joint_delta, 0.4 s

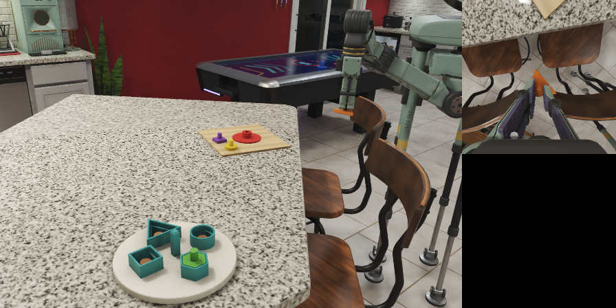R joints 74 115 -77 60 -73 113 -101, 668 -379 185, 0 0 -100, -100 -5 0, 14. Torso joints 619. Base. Camera 1962 -314 514, -87 -30 -38, -34 94 2

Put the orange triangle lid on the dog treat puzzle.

R499500499500500500501495 B575541466
